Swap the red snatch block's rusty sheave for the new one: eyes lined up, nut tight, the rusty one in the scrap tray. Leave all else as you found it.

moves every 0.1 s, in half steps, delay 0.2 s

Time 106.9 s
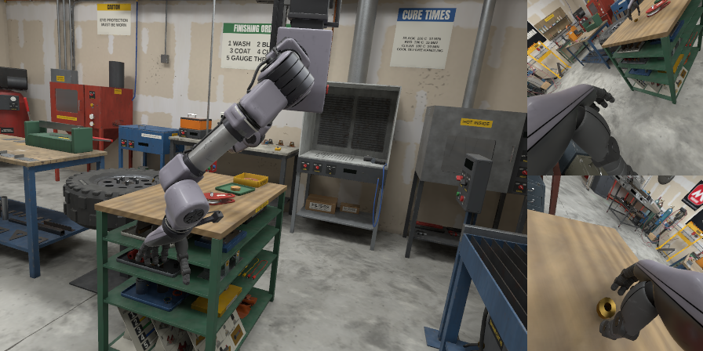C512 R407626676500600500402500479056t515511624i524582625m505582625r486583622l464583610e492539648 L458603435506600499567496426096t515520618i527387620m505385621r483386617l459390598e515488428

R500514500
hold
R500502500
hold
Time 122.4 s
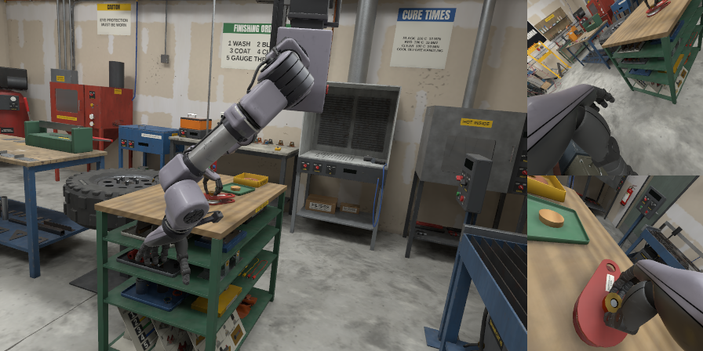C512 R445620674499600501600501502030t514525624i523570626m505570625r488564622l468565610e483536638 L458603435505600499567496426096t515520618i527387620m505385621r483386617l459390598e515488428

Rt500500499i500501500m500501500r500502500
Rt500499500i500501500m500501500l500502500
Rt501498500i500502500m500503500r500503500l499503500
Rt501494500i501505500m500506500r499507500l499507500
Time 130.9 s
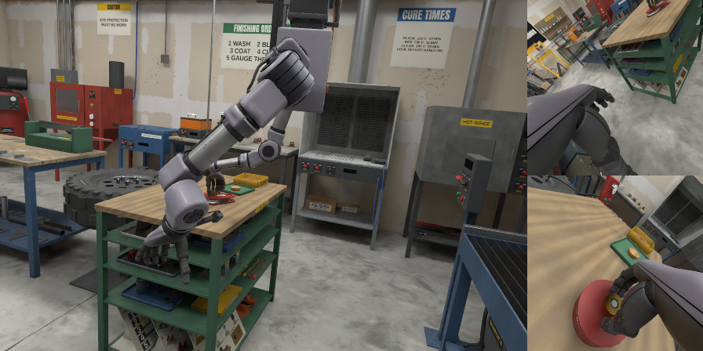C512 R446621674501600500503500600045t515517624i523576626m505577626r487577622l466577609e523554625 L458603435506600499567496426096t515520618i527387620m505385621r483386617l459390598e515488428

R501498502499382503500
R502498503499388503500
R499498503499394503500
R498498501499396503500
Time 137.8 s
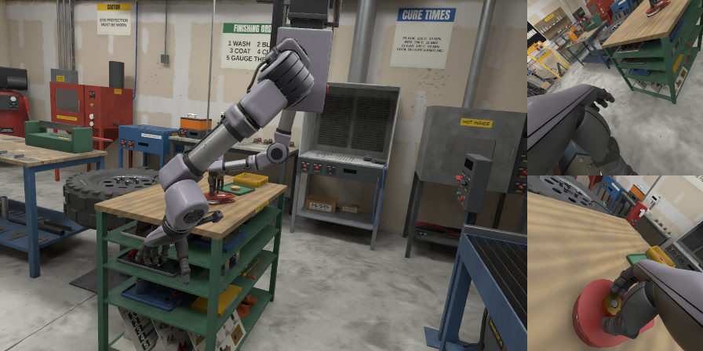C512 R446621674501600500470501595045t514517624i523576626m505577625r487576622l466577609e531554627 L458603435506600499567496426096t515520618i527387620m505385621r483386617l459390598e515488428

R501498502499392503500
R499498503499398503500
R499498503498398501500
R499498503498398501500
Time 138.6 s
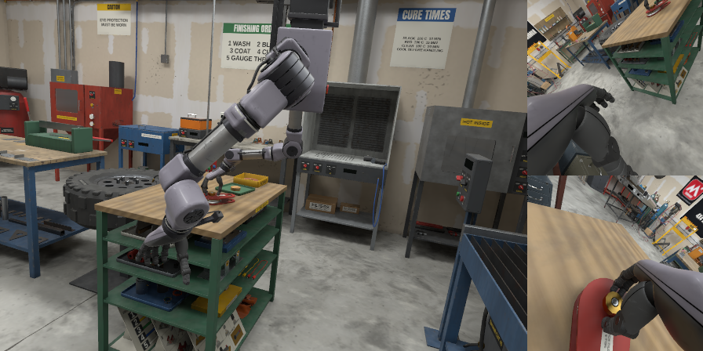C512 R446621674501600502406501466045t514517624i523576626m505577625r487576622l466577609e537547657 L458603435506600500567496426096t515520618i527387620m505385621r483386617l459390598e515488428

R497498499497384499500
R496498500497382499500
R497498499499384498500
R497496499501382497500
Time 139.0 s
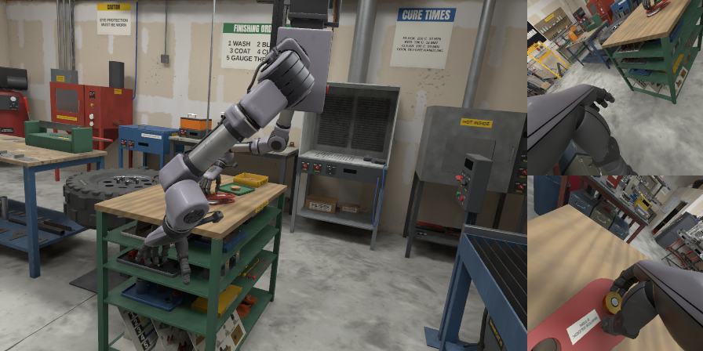C512 R446621674499600501463501407045t514517624i523576626m505577625r487576622l466577609e513542661 L458603435506600499567496426096t515520618i527387620m505385621r483386617l459390598e515488428

R499496498500396496500
R498496497500414496500i500499500l500499500
R499496498501442497500t501504501i500495500m500496500r500496500l501495500
R499496498501474497500t501507501i499492500m500493500r501493500l502492500
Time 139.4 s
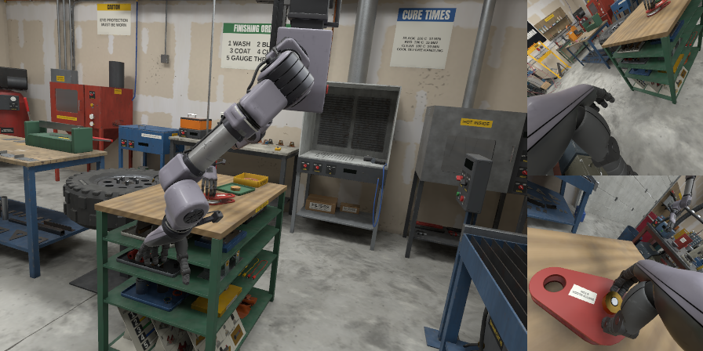C512 R446621674499600500542501409045t514517624i523576626m505577625r487576622l466577609e486532654 L458603435506600499567496426096t515520618i527387620m505385621r483386617l459390598e515488428

Rt500510500i499494500m500490500r501490500l501495500
Rt500503499i500497499m500500499r500495500l501496500
R500500500502518499500t501513497i499492498m500499499r500498500
R500500500500548500500t503526491i499485495m500495497
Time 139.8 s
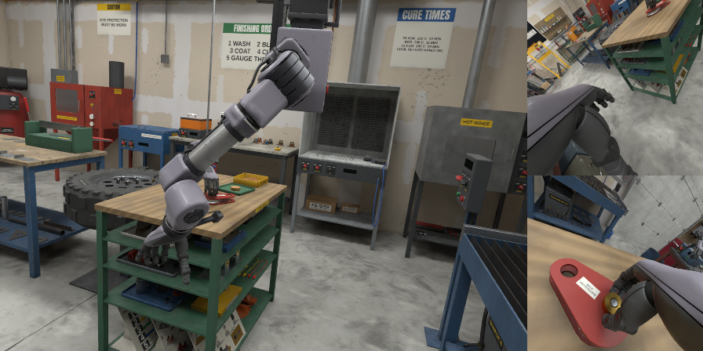C512 R445621674500600500558500418033t515523625i523572626m505570626r487568622l467570609e481529652 L458603435506600499567496426096t515520618i527387620m505385621r483386617l459390598e515488428

R501500502500578500500t504534487i498480494m500492498
R501500502498598501500t504528490i499482495m500493498
R500500500499612503500t505530488i498479494m500492498
R499500498499616503500m500492497
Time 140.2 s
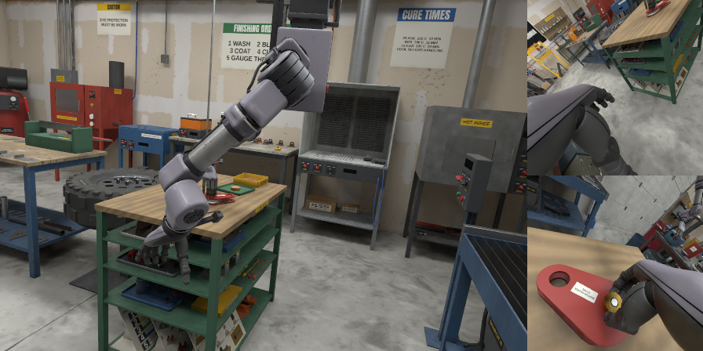C512 R446621675501600501520501402029t514527623i523571625m505571625r487568622l467568609e499538658 L458603435506600499567496426096t515520618i527387620m505385621r483386617l459390598e515488428

R499498498499616503500
R499498498498618504500
R499500498498614504500
R496500498499610503500
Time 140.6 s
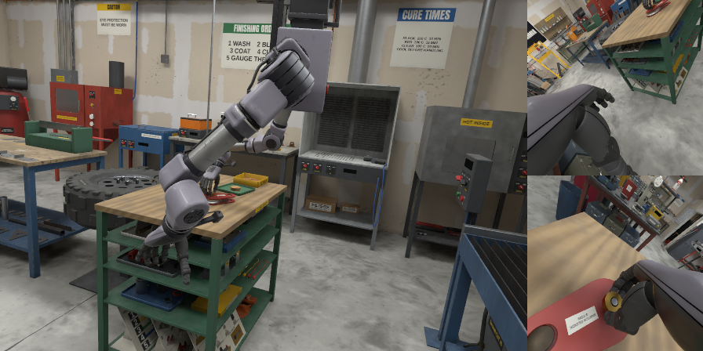C512 R446621674501600501438502421029t514527623i523571625m505571624r487568622l467568609e529545661 L459603435506600499567496426096t515520618i527387620m505385621r483386617l459390598e515488428

R496498498502610503500
R497498499502606503500
R496498500502600503500
R496498500503598501500
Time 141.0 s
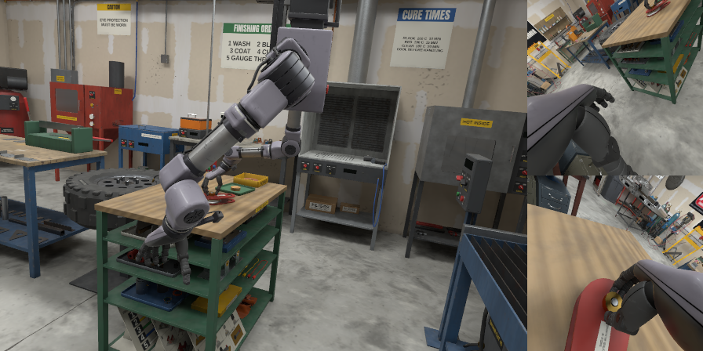C512 R446621674501600500400501492029t514527623i523571625m505571624r487568622l467568609e543550648 L459603435506600499567496426096t515520618i527387620m505385621r483386617l459390598e515488428

R496498500503602501500
R496498500503608501500
R496498500503610501500
R495500503502612499500
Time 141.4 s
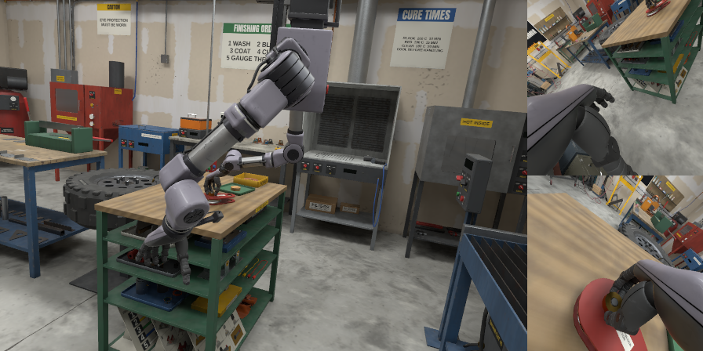C512 R446621674500600499422501563029t514527623i523571625m505571624r487568622l467568609e539554632 L458603435506600499567496426096t515520618i527387620m505385621r483386617l459390598e515488428

R495498503502616499500
R497498502503616498500
R498498504502614496500
R498498504501616497500
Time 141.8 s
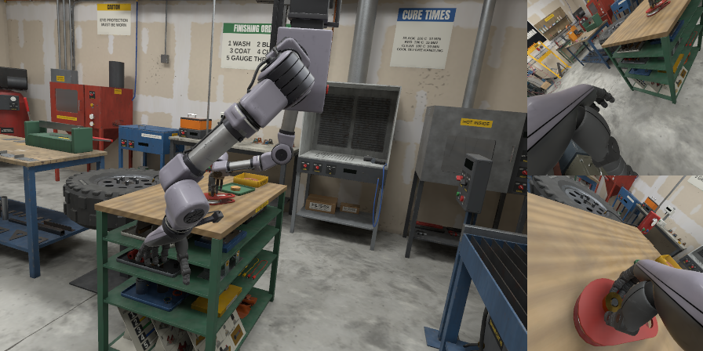C512 R446621673499600499496501600029t514526623i523571625m505571624r487568622l467568609e521553624 L458603435505600499567496426096t515520618i527387620m505385621r483386617l459390598e515488428

R498498504501612497500
R499498503501600497500t507530489
R499498503499590498500
R501498502499574498500
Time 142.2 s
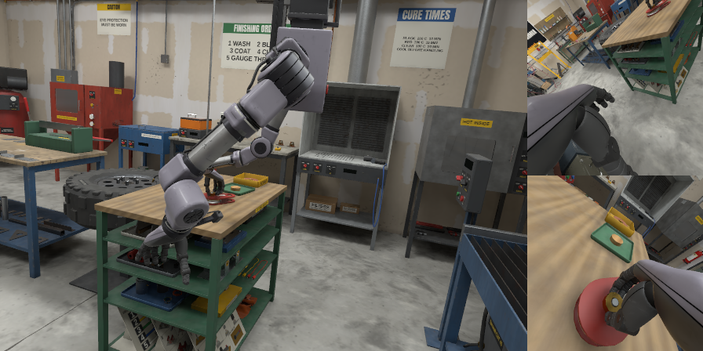C512 R445621674499600500571501570029t513527623i523571625m505571624r487568622l467568609e498546629 L458603435505600499567496426096t515520618i527387620m505385621r483386617l459390598e515488428

R501498502499562498500
R501498502499552498500
R501498502499544498500t508530488
R502498499499528498500
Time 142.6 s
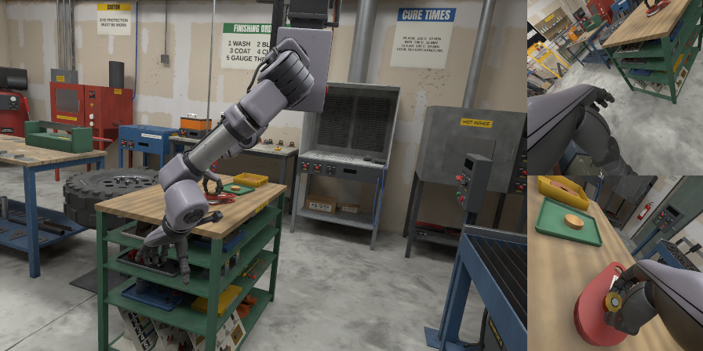C512 R445621674499600501597501525029t513527623i523571625m505571624r487568622l467568609e486538635 L458603435505600499567496426096t515520618i527387620m505385621r483386617l459390598e515488428

R502498499
hold
Rt511530488
Rt509525492i499484495m500493498
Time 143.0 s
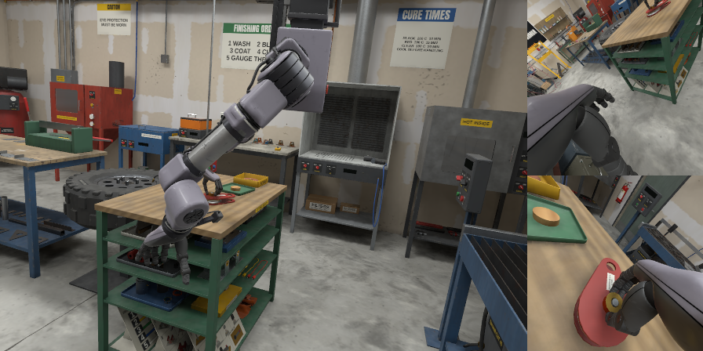C512 R445621674500600501600500509029t512526623i523571625m505571624r487568622l467568609e482536637 L458603435506600499567496426096t515520618i527387620m505385621r483386617l459390598e515488428

Rt503510498i499494499m500497500
Rt499500500i500501500m500501500
Rt499500500r500501500l500501500
R500500500498500501500t501500500i500501500m500501500r500502500l500502500
Rt501500500m500501500r500502500
R500500500500496500500t501498499i500502500m500503500r500503500l499503500
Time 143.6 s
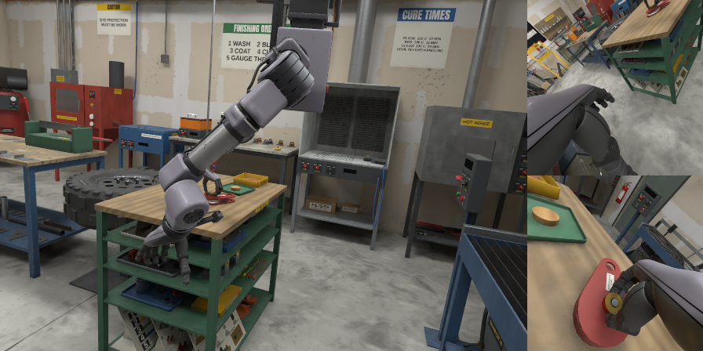C512 R445621674500600501600500509033t511524624i523573626m505572624r487568622l467569609e483536637 L458603435506600499567496426096t515520618i527387620m505385621r483386617l459390598e515488428

R500500500500476500500t501493500i501506500m500506500r499507500l499507500
R500500500500452500500t502492500
R502502499500426500500t502495501i500502500
R501500497502406499500i500499500m500500501
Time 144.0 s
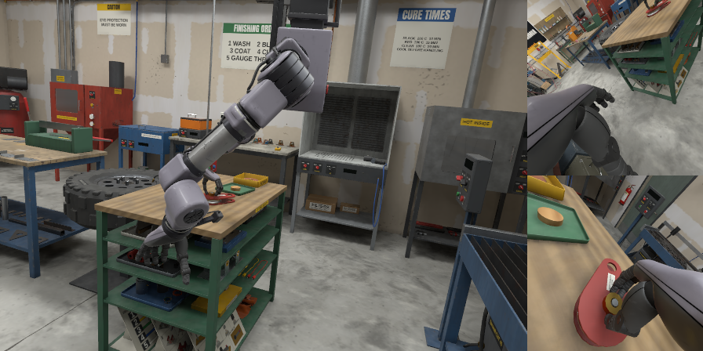C512 R445621674499600500598501521042t512520624i523577626m505576625r487574622l466574609e487539635 L458603435506600499567496426096t515520618i527387620m505385621r483386617l459390598e515488428

R502500496502412499500i500498500m500498501
R501500497501428502500t501502501m500500501r500498500l500498500
R498500501501456502500t501506500i500495500m500497500r500495500l501495500
Rt501509500i499492500m500494500r501492500l502492500
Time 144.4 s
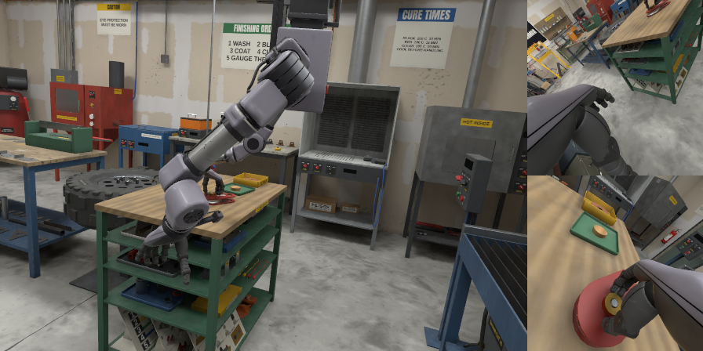C512 R446621674500600500567500574045t514517624i523577626m505577625r487576622l466576609e503548627 L458603435506600499567496426096t515520618i527387620m505385621r483386617l459390598e515488428

Rt500511500i499490500m500490500r500495500l501495500
Rt500505500i499494500r500495500l501495500
Rt500501499i500497499m500499499r500495500l501496500
R500502500500498500500t502514496i499492498m500497498l501496500
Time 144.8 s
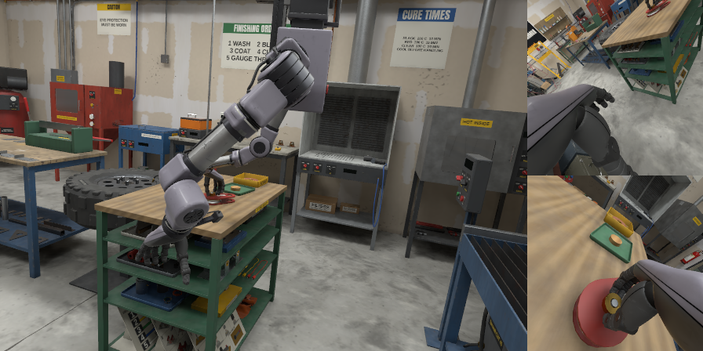C512 R445621674500600500557500582033t515523625i523571626m505571626r487569622l467569609e504549626 L458603435506600499567496426096t515520618i527387620m505385621r483386617l459390598e515488428

Rt503529490i499485495m500494497
R500500500500502500500t504539484i498479493m500490497
R500498500500518500500t504537485
R501498502500534500500i498478493m500489496
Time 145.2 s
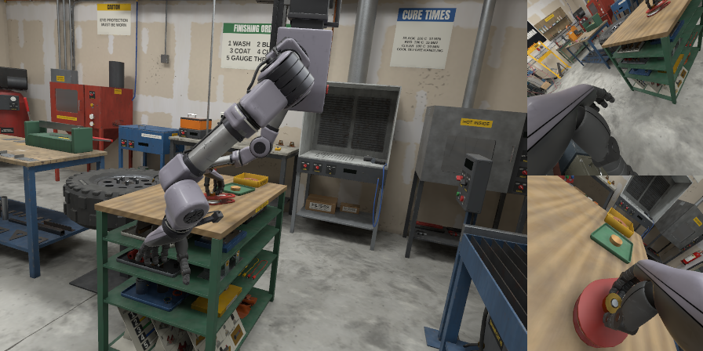C512 R445621674500600500557500582030t515525624i523570626m505571625r488565622l468565609e504549626 L458603435506600499567496426096t515520618i527387620m505385621r483386617l459390598e515488428

R503500501500542500500
R503500501500542500500
R503500498499538498500
R505498497499532498500t512535486i498480494m500487496
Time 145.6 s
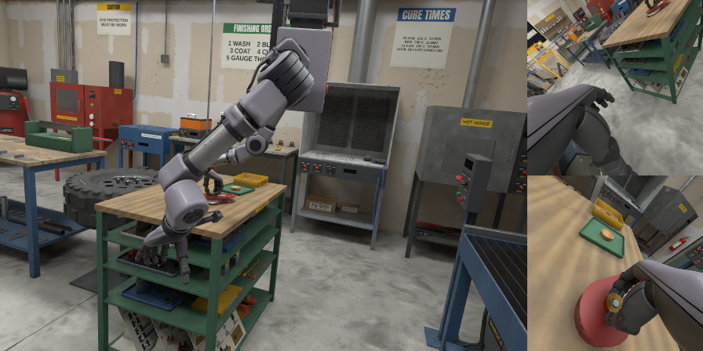C512 R445621674499600501575500566029t510526624i522569625m505572625r488564622l468565609e497546629 L458603435505600499567496426096t515520618i527387620m505385621r483386617l459390598e515488428

R505498497497520499500
Rt515534487i498481494
R502500496500504500500
R502500496t514533487i498482494
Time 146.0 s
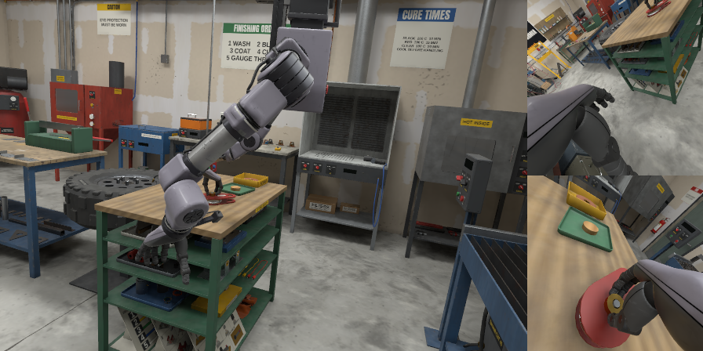C512 R445621674500600500586500552029t508526623i522568625m505572625r488564622l468565609e493543631 L458603435505600499567496426096t515520618i527387620m505385621r483386617l459390598e515488428

Rt513532488
Ri498483494m500488496
R502500496499514498500
R502500496500530500500
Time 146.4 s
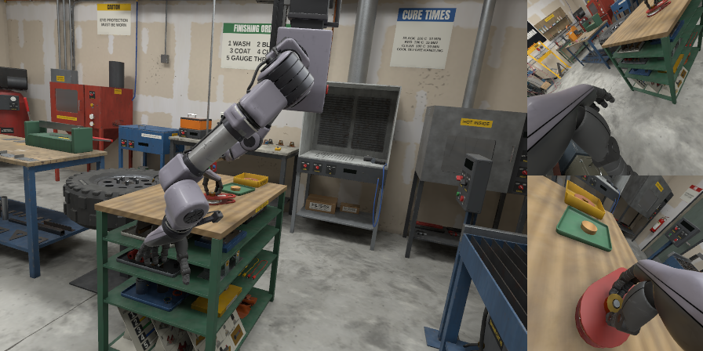C512 R445621674500600501586500551029t512526624i522568625m505572625r488564622l468565609e493543631 L458603435506600499567496426096t515520618i527387620m505385621r483386617l459390598e515488428

R501500497498536501500t511533487i498482494m500487496
R502500496497536499500t512534486i498481494
R502500496499534498500t508533486m500485495
R501500494500528500500i498482494m500484495r500499500
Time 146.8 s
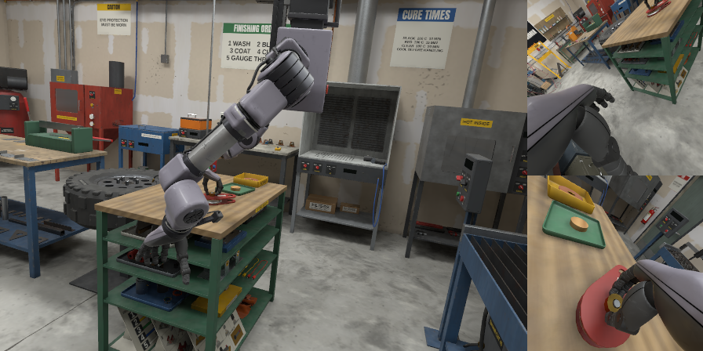C512 R445621675499600501594500534026t518529624i522567625m505573626r488564622l468565609e488540634 L458603436506600499567496426096t515520618i527387620m505385621r483386617l459390598e515488428

R500498493498516501500t498527489i498482494m500481494r501493498l500498500
Rt497525490i499484494m500482494l501497500
Rt496523491i499486495
Rt495522492i499489496m500485495
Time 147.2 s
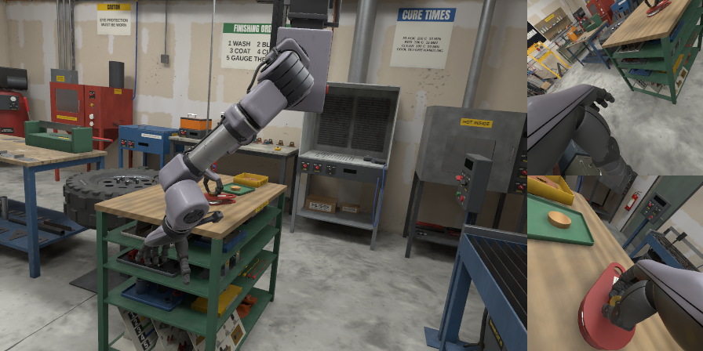C512 R446621675500600501598500519019t522533623i522562625m505571625r488564622l468564609e485538636 L458603436506600500567496426096t515520618i527387620m505385621r483386617l459390598e515488428

R497500492499502498500t494519493i499491497m500486495
R497500492499510498500t494517494i499492497
R496500490498520501500t494516495i499493498m500487496
R496500490498524501500t494516495r501494498
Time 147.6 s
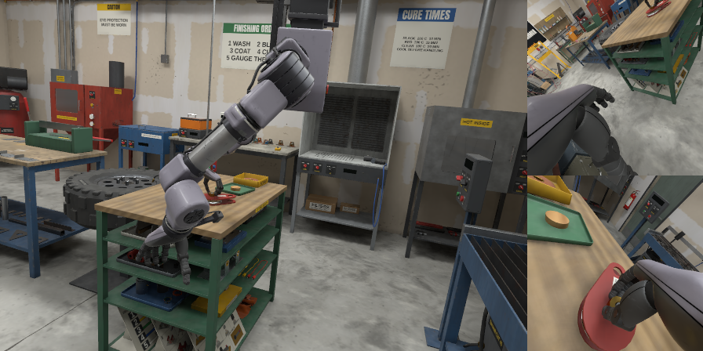C512 R446621675500600501599500516020t521532623i522562624m505571625r488564622l469562609e484537636 L458603436506600499567496426096t515520618i527387620m505385621r483386617l459390598e515488428

R496500490498524501500t494516495i500494499
R496500490498522501500i500496499m500487496
R495500489497518499500t496515495i500497499m500487496
R495502489497512499500t497514496i500499500m500490497r501492497
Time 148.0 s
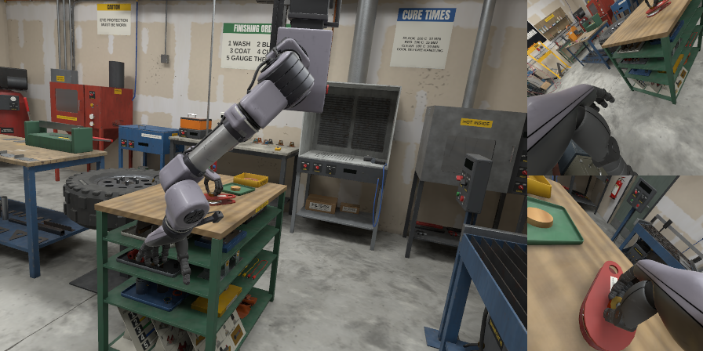C512 R446621675500600502600500499021t516530624i522561625m505571626r487567622l469562609e481534639 L459604436506600500567496426096t515520618i527387620m505385621r483386617l459390598e515488428

Rt498513496i500500499
Rt498512497m500488496r501492497
Ri500501500
Rt499511497i500499500m500490497r501494498
R496502490498500501500t499504499i500499500m500496499r500498499
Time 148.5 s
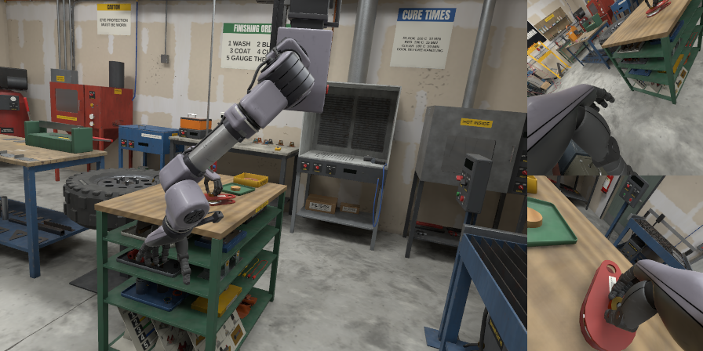C512 R446621675500600501600500494022t515529624i522561624m505571626r487568622l469562609e479532640 L459604436506600500567496426096t515520618i527387620m505385621r483386617l459390598e515488428

Rt500500499i500499500m500501500r500501500
R495502489t500499500i500501500l500501500
R496502486m500501500l500502500
R498502482498498501500t499499500i500501500r500501500
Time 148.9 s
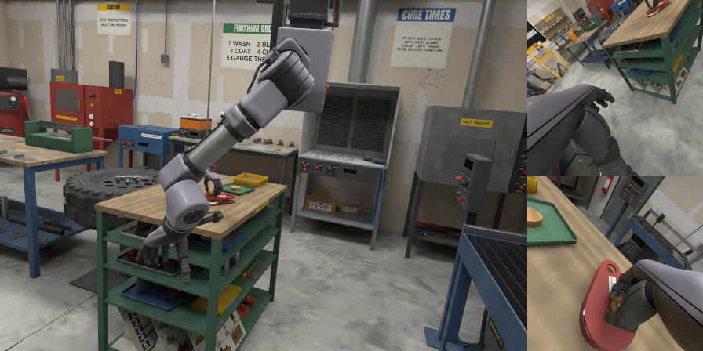C512 R446621675500600501600500494025t515528624i522562625m505574626r487569622l469562609e480533640 L458603436506600500567496426096t515520618i527387620m505385621r483386617l459390598e515488428

R499502479498496501500t499497500i500502500m500502500r500502500l499503500
R499502479497484499500t499492500i501509500m500505499r499506500l498508500
R498502485497466499500t500489500i501514500m500507499r499507499l498511500
R499504491498448501500t500492500i501514500m500504499l498510500
